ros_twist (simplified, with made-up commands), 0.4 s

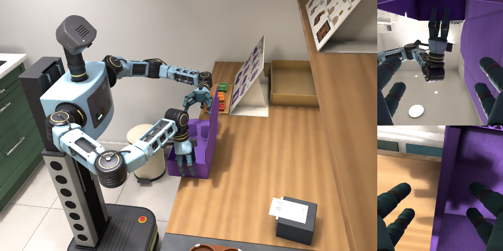R 494 -124 920, 14 -4 -99, -12 99 -5, 68, tips 18 -42 131, 19 42 131, -19 43 132, -19 -42 131. L 492 139 1020, -2 -100 -9, 100 -2 1, 92, tips 19 54 132, 19 -54 132, -19 -54 132, -19 54 132. Base. Camera 736 -1126 1838, -18 80 -58, 98 18 -6

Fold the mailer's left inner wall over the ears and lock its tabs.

right_twist: {linear: {x: -0.003, y: 0.000, z: -0.005}, angular: {x: 0.08, y: 0.22, z: -0.23}}
right_gripper: {position: 0.068}
right_thumb: {thumb_x: 0.000, thumb_y: 0.000, thumb_z: 0.000}
right_index: {index_x: 0.000, index_y: 0.000, index_z: 0.000}
right_middle: {middle_x: 0.000, middle_y: 0.000, middle_z: 0.000}
right_ring: {ring_x: 0.000, ring_y: 0.000, ring_z: 0.000}
left_twist: {linear: {x: -0.001, y: 0.005, z: 0.002}, angular: {x: 0.00, y: 0.00, z: 0.00}}
left_gripper: {position: 0.092}
left_thumb: {thumb_x: 0.000, thumb_y: 0.000, thumb_z: -0.003}
left_index: {index_x: 0.000, index_y: 0.000, index_z: 0.000}
left_middle: {middle_x: 0.000, middle_y: 0.000, middle_z: 0.000}
left_ring: {ring_x: 0.000, ring_y: 0.000, ring_z: 0.000}
cmd_vel: {linear: {x: 0.000, y: 0.000}, angular: {z: 0.000}}
